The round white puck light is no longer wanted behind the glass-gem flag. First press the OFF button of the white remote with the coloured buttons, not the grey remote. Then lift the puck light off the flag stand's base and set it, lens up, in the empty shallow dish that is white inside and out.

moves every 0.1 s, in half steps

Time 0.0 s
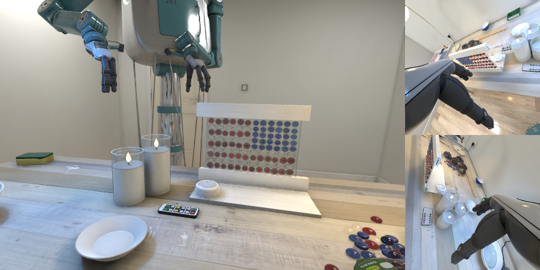C510 R429494401500600500557500418096t515488623i521606624m504606625e357423459 L492490449500600500443500582096t515512623i521394624m504394625e511446536

hold
Rt507504501i500503499m500501500
Rt537527501i501509496m500509499
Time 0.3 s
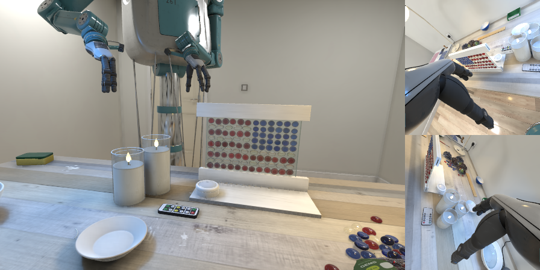C510 R429494401500600500557500418096t515488623i521606624m504606625e357423459 L492490449500600500443500582096t515512623i521394624m504394625e511446536

Rt558557487i503525486m500522495
Rt550582466i505530479m500539482
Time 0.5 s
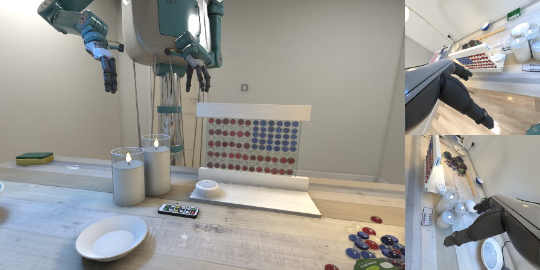C510 R429494401500600500557500418089t552512624i522615620m504617624e357423459 L492490449500600500443500582096t515512623i521394624m504394625e511446536

Rt510587453i504527478m500535479
Rt485562464i503516485
